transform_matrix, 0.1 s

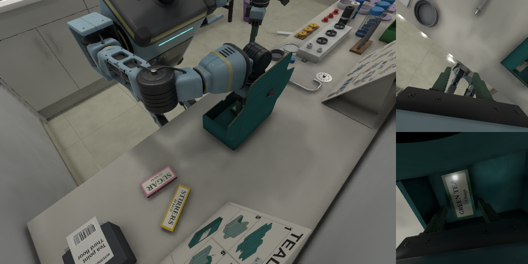R 515 37 44, 0 -1 -100, 0 -100 1, 72. L 360 267 172, 0 1 -100, 43 -90 -1, 51. Base. Camera 773 -435 595, -45 38 -81, 70 71 -5
right matrix: 1.000 0.003 0.002 0.515 0.003 -1.000 -0.009 0.037 0.002 0.009 -1.000 0.044; gripper: 0.072
left matrix: 0.902 0.432 -0.005 0.360 0.432 -0.902 0.007 0.267 -0.001 -0.009 -1.000 0.172; gripper: 0.051
base: 0.000 0.000 0.000

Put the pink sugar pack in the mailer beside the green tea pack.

right matrix: 1.000 -0.023 -0.007 0.514 -0.023 -1.000 -0.009 0.031 -0.007 0.009 -1.000 0.098
left matrix: 0.902 0.432 -0.004 0.360 0.432 -0.902 0.007 0.267 -0.001 -0.008 -1.000 0.172
